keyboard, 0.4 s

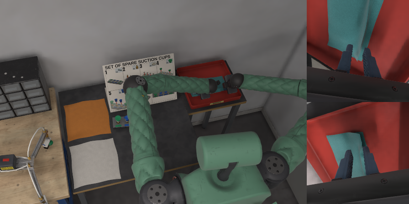R 513 1710 1301, -12 88 46, 23 47 -85, 22. L 345 1709 1255, -13 88 45, 23 47 -85, 22. Base. Camera 2602, 3 82 57, 100 -4 0

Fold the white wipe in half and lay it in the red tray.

R> d4 r32 s15 k3 l1 z4 L> d5 r33 s15 k3 l1 z4
